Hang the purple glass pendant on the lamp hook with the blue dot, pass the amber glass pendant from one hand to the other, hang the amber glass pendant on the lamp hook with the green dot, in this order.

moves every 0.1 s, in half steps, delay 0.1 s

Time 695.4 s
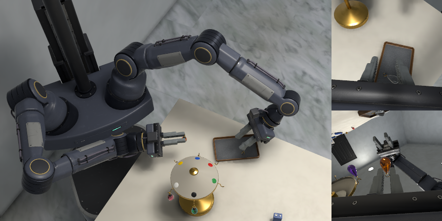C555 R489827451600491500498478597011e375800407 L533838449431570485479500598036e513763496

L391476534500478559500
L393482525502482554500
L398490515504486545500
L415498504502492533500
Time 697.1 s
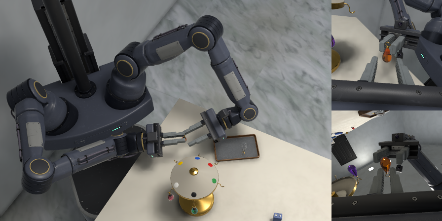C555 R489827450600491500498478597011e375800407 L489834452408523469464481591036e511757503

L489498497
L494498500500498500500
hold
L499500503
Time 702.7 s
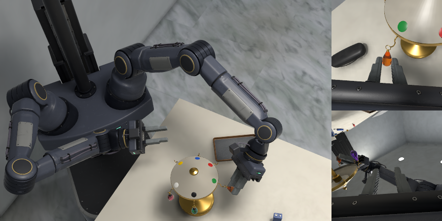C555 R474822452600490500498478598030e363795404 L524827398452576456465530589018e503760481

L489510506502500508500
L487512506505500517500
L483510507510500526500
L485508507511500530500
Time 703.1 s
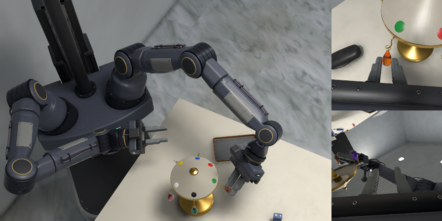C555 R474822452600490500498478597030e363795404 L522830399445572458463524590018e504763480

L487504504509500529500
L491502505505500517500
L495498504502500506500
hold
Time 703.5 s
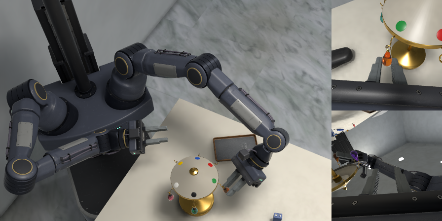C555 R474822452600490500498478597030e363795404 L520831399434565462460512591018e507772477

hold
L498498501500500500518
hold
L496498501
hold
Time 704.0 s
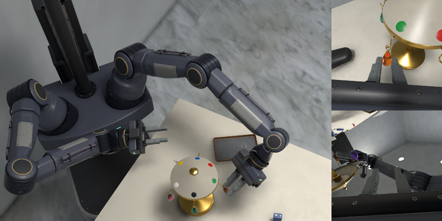C555 R474822452600490500498478597030e363795404 L520831399433564462460511591018e507772477

hold
hold
hold
hold
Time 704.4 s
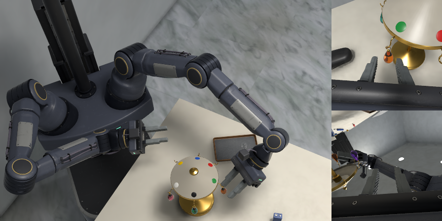C555 R474822452600490500498478597030e363795404 L520831399433564462460511591036e507772477

hold
hold
L499496503
L508488506
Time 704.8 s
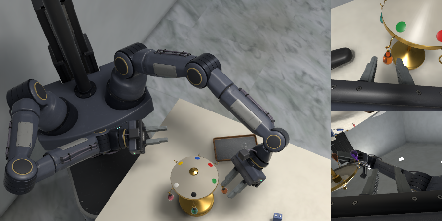C555 R474822452600490500498478597030e363795404 L520831399433564462460511591036e507772477

L519478513
L524472518
L529466520499498498500
L539454523497494490500
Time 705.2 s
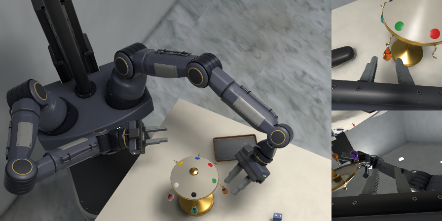C555 R474822452600490500498478597030e363795404 L524827401434564462460512591036e508772478

L548440525494490481500
R497498503 L541436518494484473500
L528446510492482469500
L514454506492486475500
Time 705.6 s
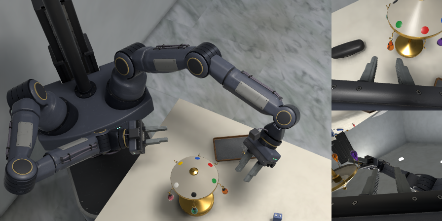C555 R474822452600490500498478598030e363795404 L533816406445571455455520587036e507763484

L505460503495492485500
L500476500498496492500
hold
hold
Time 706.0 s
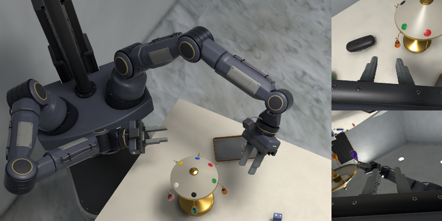C555 R474822452600490500498478597030e363795404 L535808406458575449452529583036e503753489

hold
hold
hold
hold
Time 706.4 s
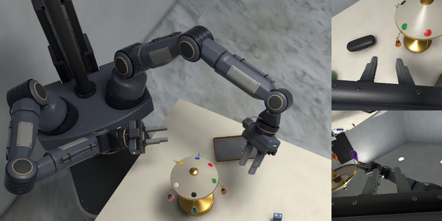C555 R474822452600490500498478597030e364795404 L536808406458575449452530582036e503753489

hold
hold
hold
hold
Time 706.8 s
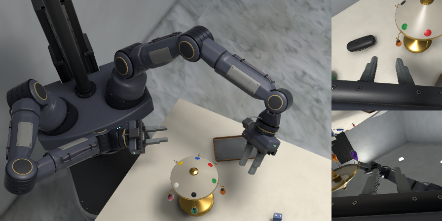C555 R474822452600490500498478597030e364795404 L536808406458575449452530582036e503753489

hold
hold
hold
hold
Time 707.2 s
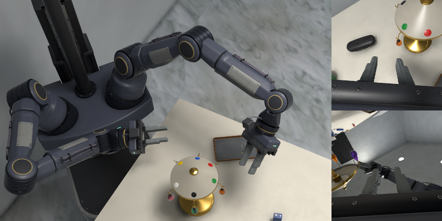C555 R474822452600490500498478597030e364795404 L536808406458575449452530582036e503753489

hold
hold
hold
hold
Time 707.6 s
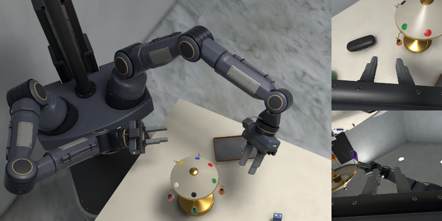C555 R474822452600490500498478597030e364795404 L536808406458575449452530582036e503753489

hold
hold
hold
hold
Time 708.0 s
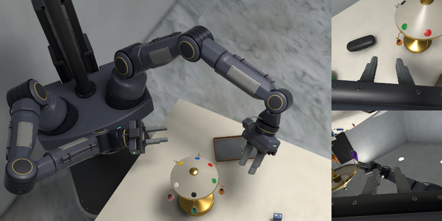C555 R474822452600490500498478597030e364795404 L536808406458575449452530582036e503753489

hold
hold
hold
hold
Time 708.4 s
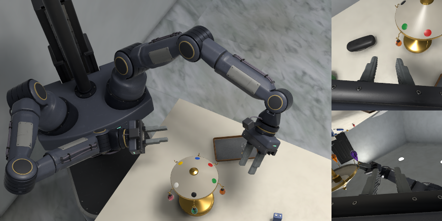C555 R474822452600490500498478597030e364795404 L536808406458575449452530582036e503753489

done
